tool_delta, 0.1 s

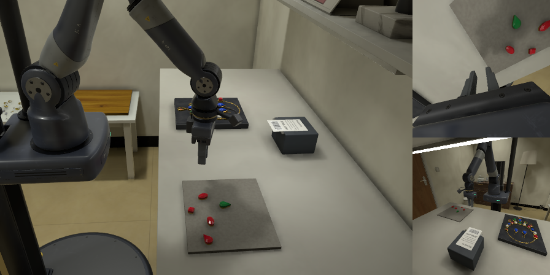R 14 528 780, 0 100 1, -15 1 -99, 23. Base. Camera 1428, 2 51 86, 100 -4 0

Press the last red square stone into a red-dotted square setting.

R498563503499500504500 B500500500
